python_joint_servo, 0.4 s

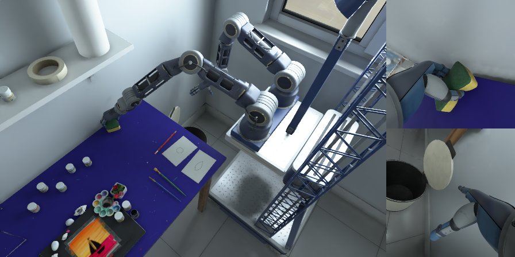R joints -1 62 -3 114 -52 -32 7, 649 -69 605, -5 -5 -100, 69 72 -7, 81, tips 13 -11 103, 22 120 82, 4 129 86, -15 122 82. L joints 10 65 -40 75 64 12 -15, 794 535 781, 15 7 -99, -51 -85 -13, 38, tips 14 -16 104, 18 -66 105, 3 -68 105, -11 -68 103. Torso joints 443. Camera 2 882 1796, 36 -47 -81, -77 -64 3
right.servo_j([-0.018, 1.087, -0.047, 1.995, -0.910, -0.565, 0.128])
right.gripper.move(0.081)
right.move_thumb(0.013, -0.011, 0.103)
right.move_index(0.022, 0.120, 0.082)
right.move_middle(0.004, 0.129, 0.086)
right.move_ring(-0.015, 0.122, 0.082)
left.servo_j([0.168, 1.139, -0.703, 1.302, 1.113, 0.208, -0.260])
left.gripper.move(0.038)
left.move_thumb(0.014, -0.016, 0.104)
left.move_index(0.018, -0.066, 0.105)
left.move_middle(0.003, -0.068, 0.105)
left.move_ring(-0.011, -0.068, 0.103)
torso.move(0.443)

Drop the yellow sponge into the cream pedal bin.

right.servo_j([0.070, 1.091, -0.042, 1.925, -1.066, -0.531, 0.233])
right.move_thumb(0.013, -0.010, 0.103)
right.move_index(0.023, 0.122, 0.079)
right.move_middle(0.004, 0.130, 0.085)
left.servo_j([0.117, 1.083, -0.814, 1.305, 1.054, 0.317, -0.181])
left.gripper.move(0.024)
left.move_thumb(0.013, -0.019, 0.104)
left.move_index(0.018, -0.060, 0.105)
left.move_middle(0.003, -0.063, 0.104)
left.move_ring(-0.011, -0.059, 0.102)
